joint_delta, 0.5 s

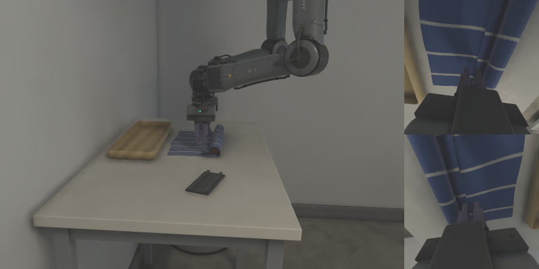R joints -9 11 -29 94 -29 -79 -29, 293 -96 38, 0 0 -100, 100 -3 0, 14. L joints -9 8 -32 92 -11 -80 -48, 299 74 37, -1 0 -100, -100 3 1, 14. Torso joints 631. Base. Camera 236 1229 374, 5 -96 -26, -100 -6 3

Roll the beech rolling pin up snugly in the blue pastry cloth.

R467493521559483460500500 L475508500561497463506500 B500500500
